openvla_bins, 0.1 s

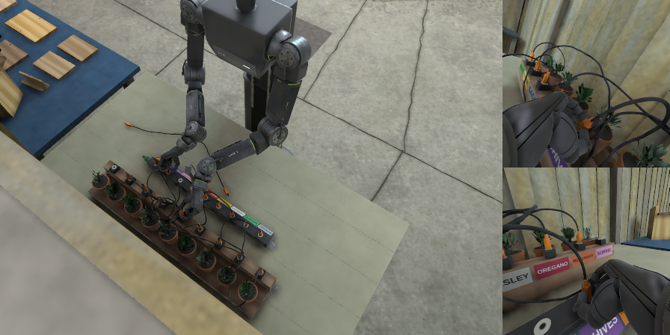R -338 22 1455, -12 97 20, -98 -9 -15, 0, tips 19 31 88, 15 50 91, 5 38 53, -9 36 46, -19 35 42. L -256 172 1276, -79 61 5, -53 -72 44, 0, tips 9 -32 88, 16 -49 92, 6 -38 53, -9 -37 47, -19 -36 42. Base. Camera 1314, 0 -50 -87

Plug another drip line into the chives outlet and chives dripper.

128 128 128 128 128 128 0 128 128 128 128 128 128 128 128 128 128 128 128 128 128 128 128 127 126 134 125 130 0 128 132 130 127 125 131 128 128 127 128 128 127 128 128 128 128 128 128
